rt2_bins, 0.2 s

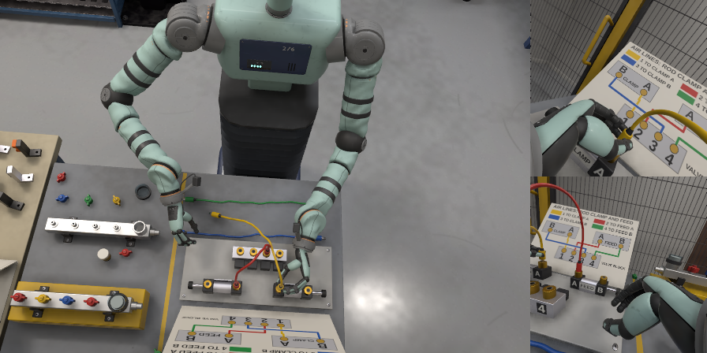R 514 -191 928, 25 53 -81, 97 -20 17, 21, tips 13 23 104, 18 56 106, 3 56 105. L 641 67 937, 63 -75 -19, -76 -65 6, 10, tips 13 -27 104, 19 -50 105, 4 -50 106. Base. Camera 859 -43 2120, -42 4 -91, -5 100 6

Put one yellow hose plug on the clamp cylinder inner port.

0 128 128 128 128 128 128 189 128 128 128 128 128 128 128 128 128 128 128 127 128 129 128 254 128 128 128 128 128 128 128 128 128 128 128 128
